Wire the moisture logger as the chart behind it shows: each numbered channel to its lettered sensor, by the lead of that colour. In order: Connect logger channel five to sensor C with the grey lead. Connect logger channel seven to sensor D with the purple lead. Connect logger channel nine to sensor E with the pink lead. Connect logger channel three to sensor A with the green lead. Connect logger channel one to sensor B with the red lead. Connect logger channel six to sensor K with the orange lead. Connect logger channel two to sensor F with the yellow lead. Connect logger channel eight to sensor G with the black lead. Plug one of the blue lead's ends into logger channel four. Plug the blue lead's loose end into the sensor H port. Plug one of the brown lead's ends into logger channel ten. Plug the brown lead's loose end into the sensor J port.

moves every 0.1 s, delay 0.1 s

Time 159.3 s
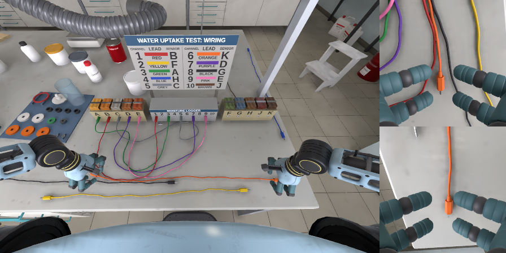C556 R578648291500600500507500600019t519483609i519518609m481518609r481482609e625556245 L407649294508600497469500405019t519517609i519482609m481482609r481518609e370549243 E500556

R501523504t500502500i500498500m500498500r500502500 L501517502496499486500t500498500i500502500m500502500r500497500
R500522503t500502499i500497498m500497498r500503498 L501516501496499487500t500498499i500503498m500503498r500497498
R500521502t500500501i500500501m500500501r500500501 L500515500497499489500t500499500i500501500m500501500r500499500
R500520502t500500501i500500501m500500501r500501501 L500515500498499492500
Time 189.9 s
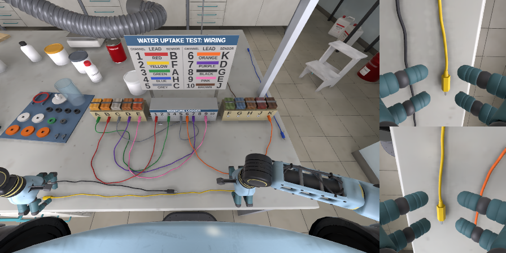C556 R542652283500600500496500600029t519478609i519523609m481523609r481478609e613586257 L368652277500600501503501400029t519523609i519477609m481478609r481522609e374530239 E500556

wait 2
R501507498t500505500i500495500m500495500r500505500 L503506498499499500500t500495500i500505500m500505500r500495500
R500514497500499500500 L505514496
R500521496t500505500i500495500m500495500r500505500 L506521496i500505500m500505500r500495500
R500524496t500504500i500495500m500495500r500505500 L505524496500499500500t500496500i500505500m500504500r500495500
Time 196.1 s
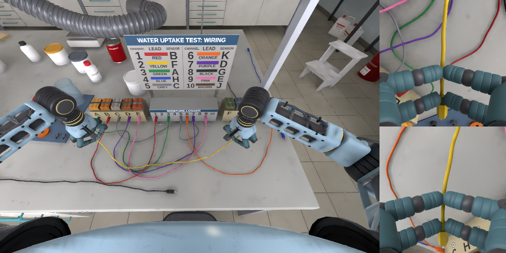C556 R545631326507600506434500576000t519494609i519508609m481509608r481491608e604581278 L405631326493600505437500422000t519507609i519493609m481491609r481508608e377573253 E500556

R501504506500486500500 L539502506501518500500
R501504506501486500500 L539503507501518500500t500498499
R501504506501486500500 L538503507501517500500
R501504506500486500500 L538502507500517500500
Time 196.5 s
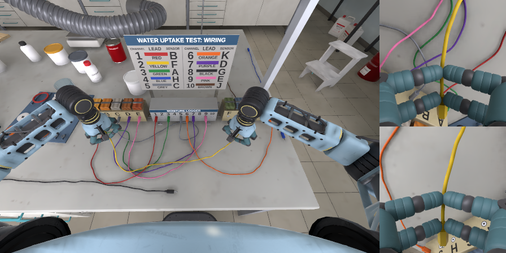C556 R545633328506600507423500564000t519494609i519508609m481509608r481491608e604581279 L417632329494600507423500436000t519507609i519493609m481491609r481508608e381580259 E500556

R501504506500486500500 L538502507500517500500
R501504506500486500500 L538502507500517500500
R502504506500486500500 L539503507500518499500
R502504506500486500500 L538503507501518499500
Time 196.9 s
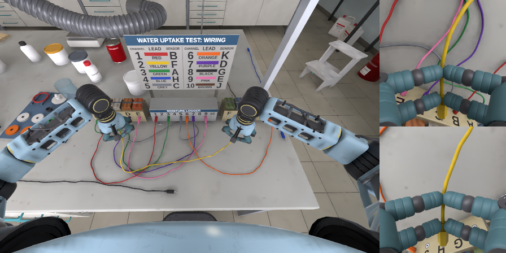C556 R545634330505600508414500552000t519494609i519508609m481509608r481491608e603581279 L429633331495600507412500452000t519507609i519493609m481491609r481508608e387585265 E500556

R502503506500486500500 L538503507501518499500
R501504506500486500500 L538502507501517500500
R501504506500486500500 L538502507500517500500
R501504506501486500500 L538502507500517500500
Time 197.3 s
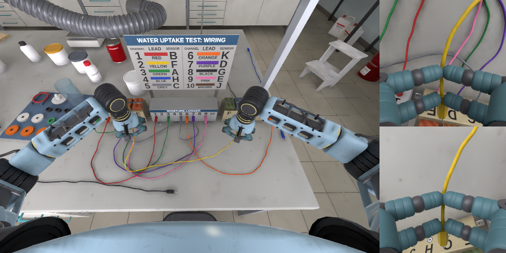C556 R546636333504600508407500538000t519494609i519507609m481509608r481491608e603580280 L441634334497600509405500470000t519507609i519493609m481491609r481508608e393588271 E500556

R502503507501487500500 L536503508500516500500
R501503507501487500500 L534505508500515500500
R501503507500486500500 L530510509501513499500
R501504507500486500500 L526516512501511499500
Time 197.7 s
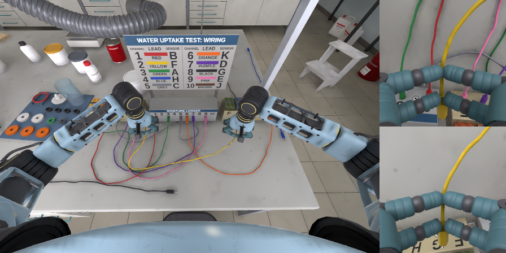C556 R546637335502600509403500523000t519494609i519507609m481509608r481491608e603580280 L453635337499600508401500488000t519507609i519493609m481491609r481508608e401591278 E500556

R501506508500486500500 L520522513501508500500t500497498i500504498
R501509510500486500500 L515525513
R501516513500488500500 L510526512
R500523517500491500500 L507526511
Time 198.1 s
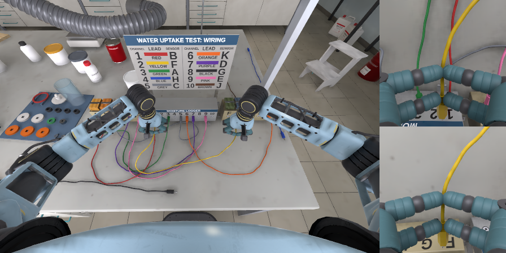C556 R546640338501600509400500506000t519494609i519507609m481509608r481491608e601580281 L461643342500600509400500498000t519507609i519493609m481491609r481508608e408593282 E500556

R500529519i500496497 L505525511
R499531519501497500500 L505524511
R499530517 L504521509
R500526514 L504517507
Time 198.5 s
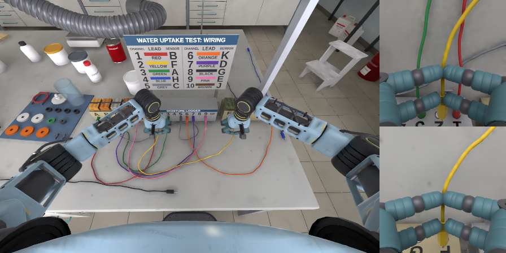C556 R546648344500600508400500500000t519494609i519507609m481509608r481491608e598582283 L462650345500600509400500498000t519507609i519493609m481491609r481508608e412594283 E500556

R500517509 L502511504
R500509504
hold
hold
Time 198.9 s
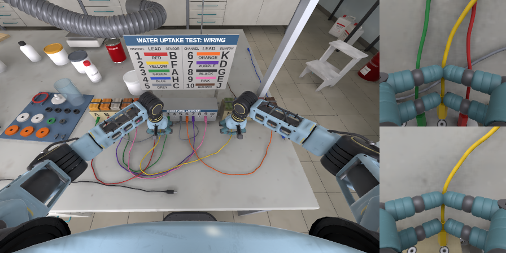C556 R546654348500600509400500499000t519494609i519507609m481509608r481491608e594585284 L463654347500600509400500498000t519507609i519493609m481491609r481508608e414595283 E500556

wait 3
R499499499 L499499499
hold
R499498499
hold
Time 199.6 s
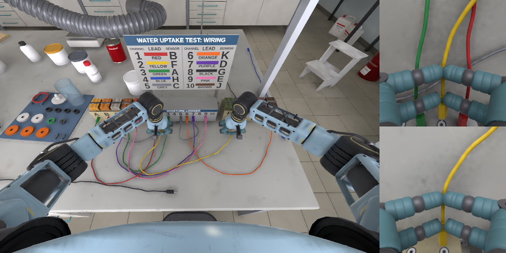C556 R546655348500600509400500499000t519494609i519507609m481509608r481491608e594585285 L463655347500600509400500498000t519507609i519493609m481491609r481508608e414595283 E500556

hold
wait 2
R499500501 L500500501
R499500503 L500500504
R499500506499499500500 L500500506499500499500
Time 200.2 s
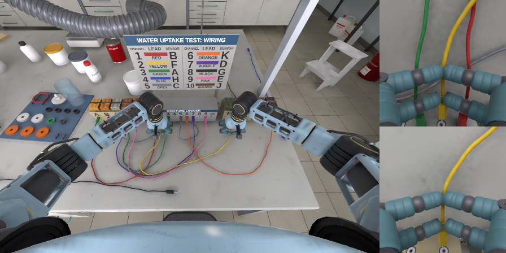C556 R546655349500600509400500499000t519494609i519507609m481509608r481491608e594585285 L463655348500600509400500498000t519507609i519493609m481491609r481508608e414595284 E500556

R499500507 L500499506
R499500507 L500499506
R500500506 L500499506
R500499506 L500499506
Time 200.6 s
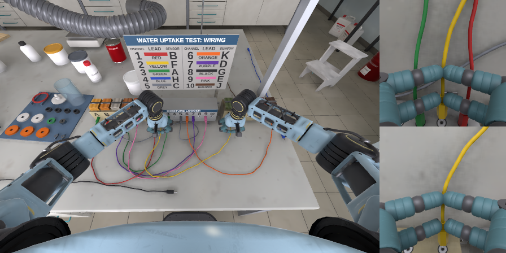C556 R546655351500600508400500498000t519494609i519507609m481509608r481491608e592585286 L463655350501600508400501498000t519507609i519493609m481491609r481508608e416594285 E500556

R500499506 L500499506
R500498507 L500499506
R500499507 L500499507
R499498508 L500499508
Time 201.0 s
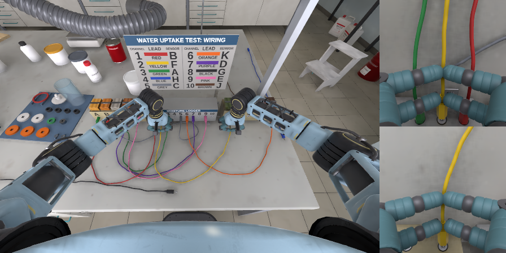C556 R546655353500600508400500498000t519494609i519507609m481509608r481491608e590585288 L463655352501600508400501498000t519507609i519493609m481491609r481508608e417594286 E500556

R499499509 L500499509
R499500510 L500500509
R500500509 L499500509
R500500510 L499500511
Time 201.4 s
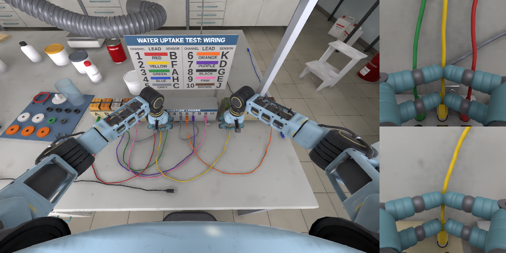C555 R546655356500600508400500498000t519494609i519507609m481509608r481491608e588585291 L463654355500600508400501498000t519507609i519493609m481491609r481508608e419593289 E500556

R500500511 L500500511
hold
L500501508
Li500504497
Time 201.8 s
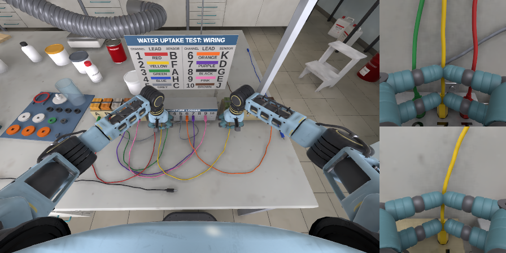C555 R546655358500600509400500498000t519494609i519507609m481509608r481491608e587585292 L463654357500600508400501498000t519507609i519493609m481491608r481508608e420593290 E500556

Li500505497m500504498r500496498
Li500504497
hold
R499500503 L499500503m500503498r500497498
R499499500499500500500 L499500500499500500500i500504498
R499499499t500500499i500498498m500499499r500501499 L500500499t500500499i500501499m500501499r500499499
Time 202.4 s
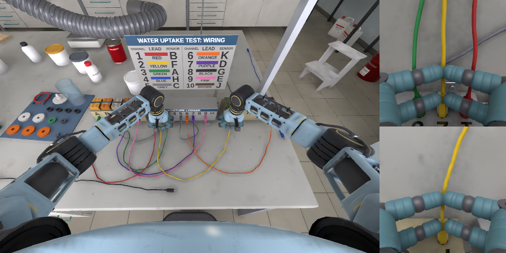C555 R546655358500600509400500498000t519494609i519507609m481509608r481491608e587585292 L463654357500600509400501498000t519507609i519493609m481491609r481508608e420593290 E500556

Rt500495500i500503500m500503500r500497500 Lt500504500i500496500m500497500r500503500
Rt500492500i500507500m500506501r500494501 L500499500499500500500t500508500i500493500m500495500r500506500
Rt500492500i500507500m500506501r500494501 Li500492500m500494501r500506501
R500500499i500506500m500505501r500495501 Lt500505500m500495501r500506501
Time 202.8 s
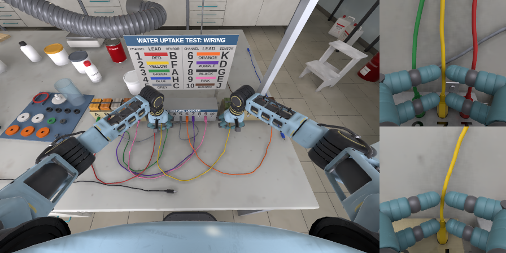C556 R546654356500600508400500498006t519488609i519511609m481512609r481488609e588584290 L463654355500600508400501498007t519512609i519489609m481488608r481512608e419593288 E500556

Rt500498500i500503500m500502500r500496500 L500500498i500497500m500495501r500505501
Rr500498500
R500499498r500500499 L499500498
R500493497499500500500r500501500e502495502 L499494496499500500500
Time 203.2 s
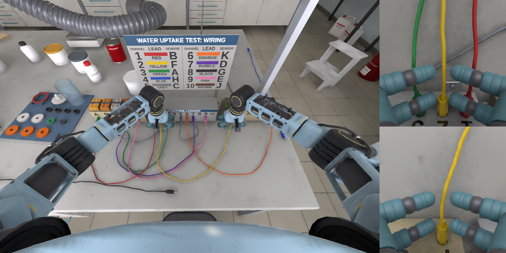C556 R546654356500600508400500498014t519485609i519515609m481515609r481484609e588584289 L463654355500600508400500498014t519515609i519485609m481485608r481516608e419593288 E500556

R500486494e505492502 L499486493r500502501
R500478487498500500500 L499477484498500500500m500499501r500501501
R499474478498501500500 L496472474498499500500m500501500r500499500
R496473467498505500500 L486472466498495500500m500502500r500498500
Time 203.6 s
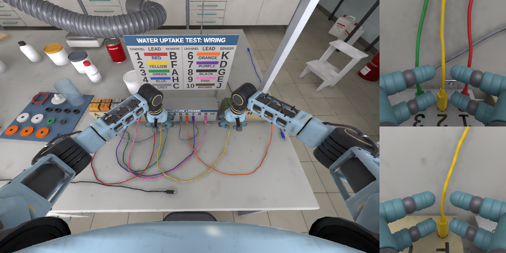C556 R546649352500600507400500499014t519485609i519515609m481515609r481485609e592582288 L463649350500600506400501498014t519515609i519485609m481483609r481517609e415593286 E500556

R491475460498509500500t500495500i500505500m500505500r500495500 L473476463498490500500t500505500i500495500m500496500r500504500
R486482459498514500500t500493500i500507500m500507500r500493500 L459484465498485500500t500507500i500493500m500494500r500506500
R482489463498517500500t500493500m500507500 L449492468497481500500
R480495467497520501500 L443497472497479500500
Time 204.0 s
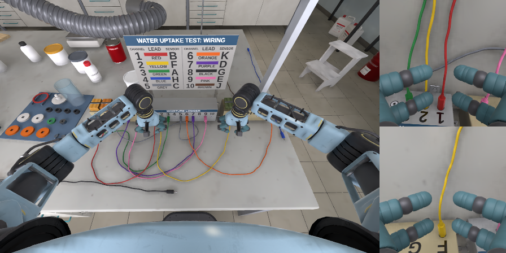C556 R543643342501600506400500508023t519480609i519520609m481519609r481480609e596581285 L455643341500600506401501487023t519520609i519480609m481480609r481520609e407593281 E500556

R479499469497521501500i500502500 L441500474497478500500i500498500
R480500470497522501500 L440500475497478500500
R480500470498522501500 L440500474497478500500
R480500470498522501500 L441500474498478500500
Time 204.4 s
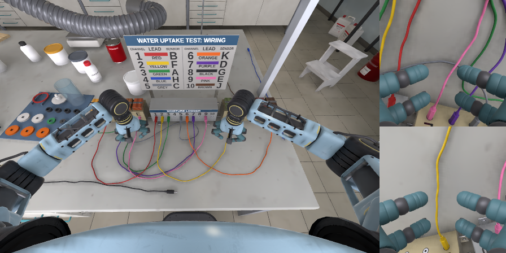C556 R536643331501600503406500534029t519477609i519522609m481523609r481478609e597585283 L434643332500600502408501461028t519522609i519478609m481478609r481522609e391589267 E500556

R480500470498521501500 L441500474498478500500
R481500470498521501500 L441500475498478500500
R480500471498521501500 L441500476498479499500
R480500471499521501500 L441499476499479499500
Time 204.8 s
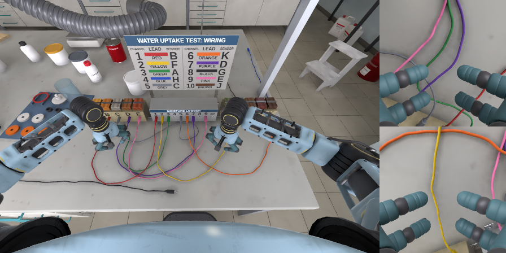C556 R531643323500600501415500553029t519477609i519522609m481523609r481478609e596587282 L418643325500600501418500442028t519522609i519478609m481478609r481522609e383584258 E500556

R481500471499521501500 L441499476499479500500e475456473
R482500471500521500500 L441499476499478500500
R482500471500522500500 L441499476500478501500
R481500472500522500500e490511497 L441499476500478501500
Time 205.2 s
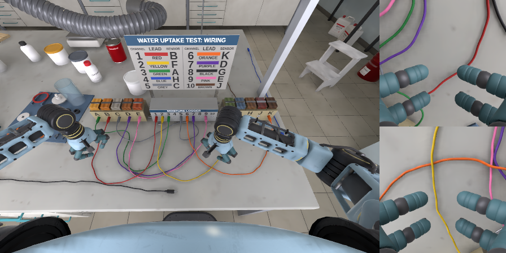C556 R524642314500600500430500571029t519477609i519522609m481523609r481478609e594591280 L399643318501600500434500425028t519522609i519478609m481478609r481522609e375570249 E500556

R482500472500521500500 L440499477500478501500
R482500472500521501500 L440499477500478500500
R483501472500521500500 L440499478500478500500
R482500472500521501500 L440499477500478500500
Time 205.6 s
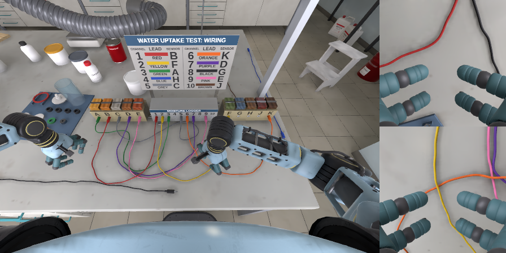C556 R518643306500600500449500586029t519477609i519522609m481523609r481478609e590595279 L380644311501600500455500411028t519522609i519478609m481478609r481522609e371552245 E500556

R483500472499521500500 L439498477500478501500
R482500473500521501500 L439498476500478501500
R483501473500522500500 L439499476500479501500
R483501472500522500500 L439500477500480501500
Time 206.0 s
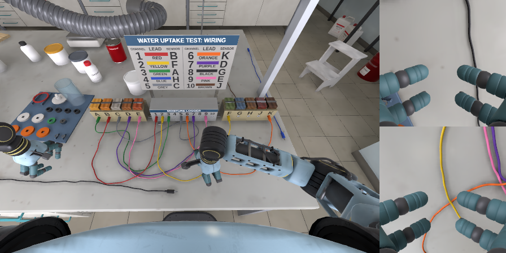C556 R512643297500600500471500596029t519477609i519522609m481523609r481478609e586600277 L360644304501600500478500403028t519522609i519478609m481478609r481522609e372541244 E500556

R483500471500521500500 L439501477500483501500
R482502468500518500500 L441502477500487501500
R480504466500515501500 L446504477
R482505468500510500500 L456504480499496501500
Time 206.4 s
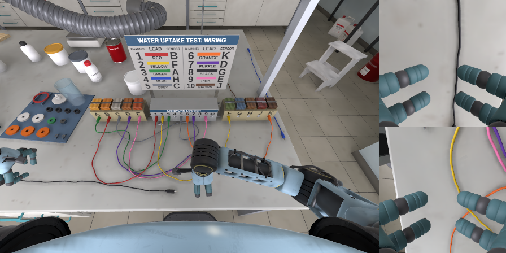C556 R507643288500600500493500600029t519477609i519522609m481523609r481478609e581605273 L341644297501600500496500400028t519522609i519478609m481478609r481522609e372542244 E500556

R486505474 L467504484
R491504482 L480502489
hold
hold
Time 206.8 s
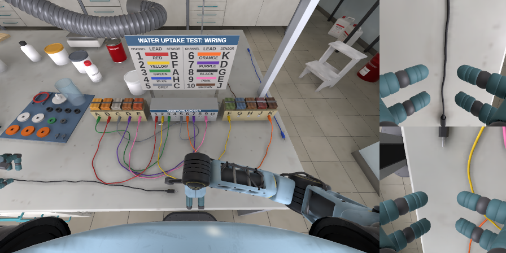C556 R502645280501600500499500600029t519477609i519522609m481523609r481478609e576608270 L330646292501600500498500400028t519522609i519478609m481478609r481522609e372548244 E500556

hold
L501499499
hold
hold
hold
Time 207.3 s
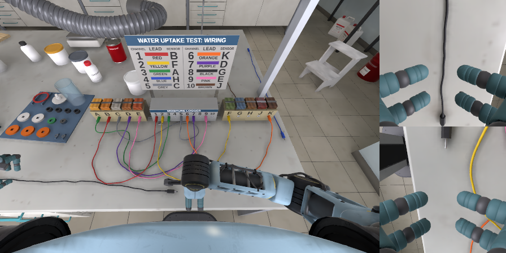C556 R502645280500600500499500600029t519477609i519522609m481523609r481478609e575609270 L329646292500600499498499400028t519522609i519478609m481478609r481522609e371548244 E500556

R502500499 L502498499
hold
hold
R502500499 L502499499
hold
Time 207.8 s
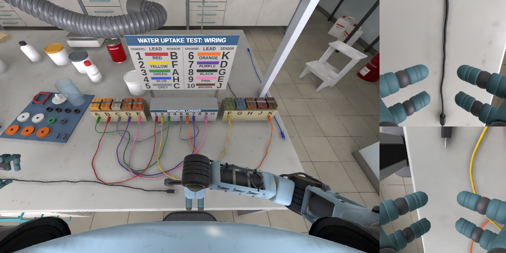C556 R502645280500600500499500600029t519477609i519522609m481523609r481478609e576609270 L329646292500600499498499400028t519522609i519478609m481478609r481522609e371548244 E500556

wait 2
B500503500
B500511500
B500523500
R497499499500500500500 B501535500
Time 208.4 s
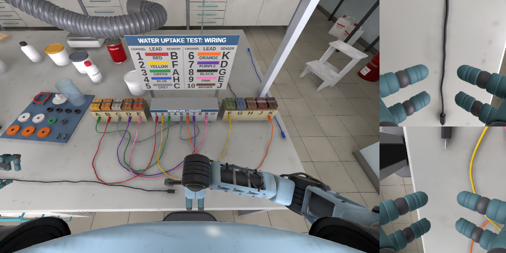C556 R502645280500600500499500600029t519477609i519522609m481523609r481478609e574609270 L329645292500600499498499400028t519522609i519478609m481478609r481522609e370548244 E500556

B501544501
B501547501
R499500499 B500546501
B500539500
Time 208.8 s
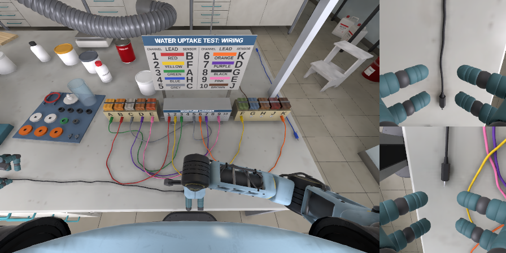C556 R502645280500600500499500600029t519477609i519522609m481523609r481478609e576609270 L330646292500600499498499400028t519522609i519478609m481478609r481522609e371548244 E500556

B500529500
B500516500
hold
hold
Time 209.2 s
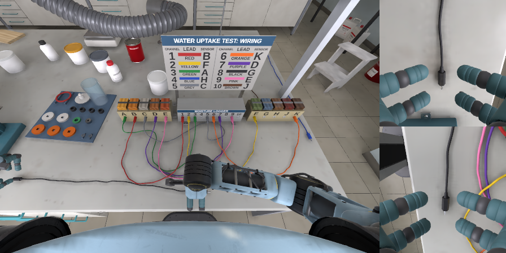C556 R504645280501600500499500600029t519477609i519522609m481523609r481478609e579609269 L331646292500600499498499400028t519522609i519478609m481478609r481522609e373547244 E500556

hold
hold
hold
hold
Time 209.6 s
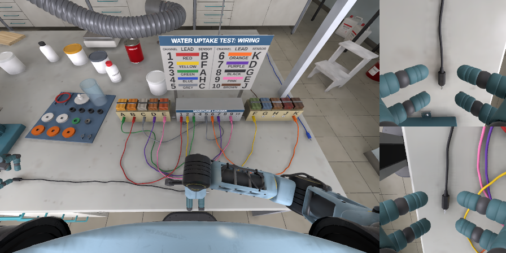C556 R502645280500600500499500600029t519477609i519522609m481523609r481478609e575609269 L329645292500600499498499400028t519522609i519478609m481478609r481522609e370548244 E500556

hold
hold
hold
hold
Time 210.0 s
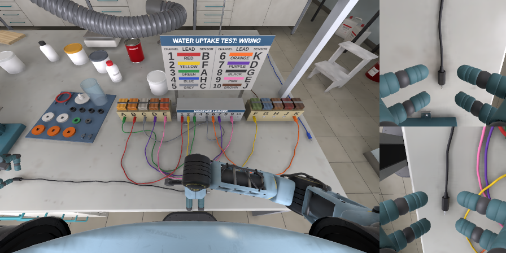C556 R502645280500600500499500600029t519477609i519522609m481523609r481478609e576609269 L330646292500600499498499400028t519522609i519478609m481478609r481522609e371548244 E500556

hold
R500508500500501500500t500505500i500495500m500495500r500505500 L501507499t500495500i500505500m500505500r500495500
R500517501 L501516499
R500525502500502500500t500505500i500495500m500495500r500505500 L502524500501499500500t500495500i500505500m500505500r500495500
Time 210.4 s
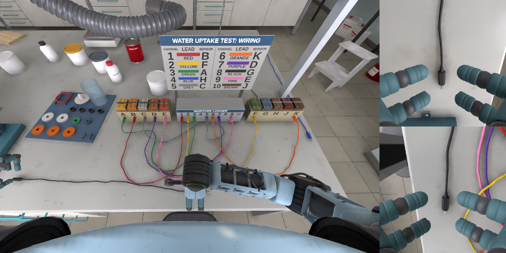C556 R502646280500600500500500600027t519478609i519522609m481522609r481478609e576609269 L330646292500600499498499400027t519522609i519478609m481478609r481522609e371548244 E500556

R500529503501503500500t500504500i500495500m500495500r500504500 L502528500
R499530503t500502499i500497499m500497499r500503499 L502529500t500498499i500503498m500503498r500497498
R500530502501502501500t500502500i500498500m500498500r500502500 L502529500t500498500i500503500m500502500r500498500
R500526500t500502499i500497499m500497499r500503499 L501525500t500498499i500503498m500503498r500497498
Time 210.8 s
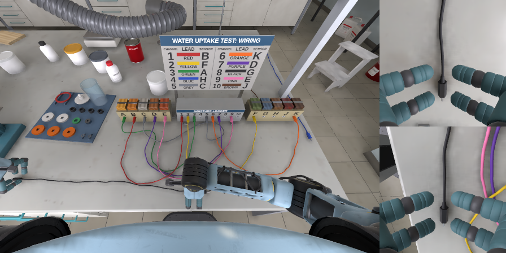C556 R502654281501600500502500600016t519484609i519516609m481516609r481484609e576609268 L330655292501600500499500400017t519517609i519483609m481483609r481517609e372556244 E500556

R501522500t500500501i500500501m500500501r500500501 L501521500t500497498i500505497m500506497r500494497
R501517499t500500501m500500501 L501516499t500499500i500501500m500501500r500499500
R501513499r500500501 L502512499t500500501i500499501m500499501r500501501
Li500498502r500502502
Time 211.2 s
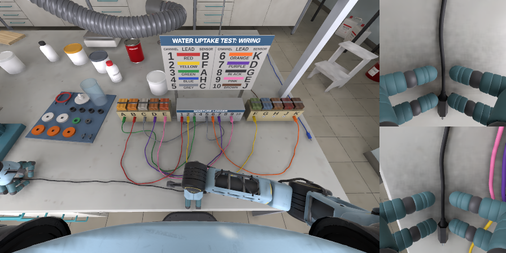C556 R502662281500600500503500600014t519485609i519515609m481515609r481485609e577610266 L330662292501600500499500400011t519514607i519487607m481487607r481513607e373565245 E500556

Lm500498502
Lt500502502i500499502r500502502
Rt500504501i500495501m500495501r500504501 Lt500497502i500503502m500503502r500497502
hold
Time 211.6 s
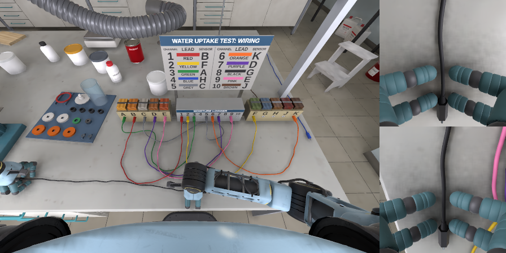C555 R501663282499600501503500600013t519485609i519515609m481515609r481486608e576610266 L329663293500600500499500400011t519514608i519486608m481486608r481514608e373566246 E500556

Rt500504501r500504501 L501504499t500496501i500504501m500504501r500496501
Rt500504501i500496501m500496501r500504501 Lt500496501i500504501m500499501r500501501
Rt500504501i500496501m500501501r500499501 Lt500496501i500504501
Rt500504501i500496501 Lt500496501i500504501
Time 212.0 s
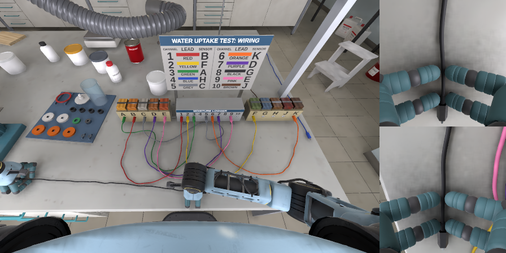C555 R501663282499600501503499600003t519490608i519510608m481510608r481490608e576610266 L329663293500600500499500400003t519509608i519490608m481489608r481511608e373566246 E500556

Rt500504501i500496501 Lt500496501i500504501
Rt500500501i500500501m500500501r500499501 Lt500498501i500504501
Rt500501499i500497498m500497499r500503499 Lt500499499i500502499m500503499r500497499
Rt500503498i500494496m500493497r500507497 Lt500497497i500505496m500506496r500494496
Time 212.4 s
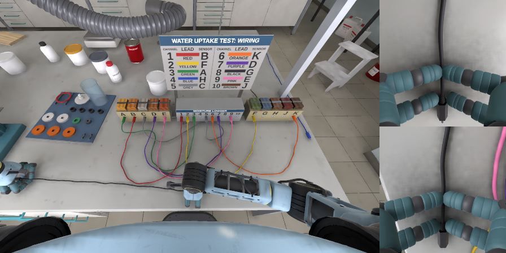C555 R501663282499600501503499600000t519493609i519508609m481510608r481489608e576610266 L329663293500600501499501400000t519506609i519492609m481488609r481512609e373566246 E500556

Rt500505496i500492494m500492495r500508495 Lt500495496i500508494m500509495r500491495
R501503500t500505497i500492495 L501503499
R501502500 L501501499i500507496
R501500500t500504498i500493496 L501499499r500495497
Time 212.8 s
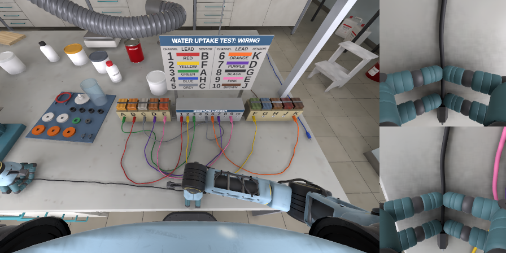C555 R501663282500600501503500600000t519494607i519507607m481508607r481491607e576610266 L329663293500600500499500400000t519506607i519493607m481491607r481509607e373566246 E500556

R501496500 L502496499
R500489501 L502489499
R499480503 L503480499
R496472508 L506471499t500497498i500505497m500503498r500497498
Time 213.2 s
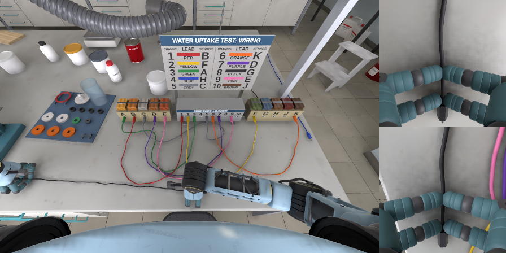C556 R501661281500600500503500600000t519494608i519507608m481508608r481491607e577610266 L330662292500600500499500400000t519506608i519493608m481491607r481509607e373564245 E500556

R493468513 L510466498t500498500i500503499m500501500r500499500
R492470515e485495518 L511468498t500498499i500504498m500502499r500498499
R493475514 L510474499t500497498i500505497m500503498r500497498
R495484510 L507483499t500496497i500506496m500505497r500495497
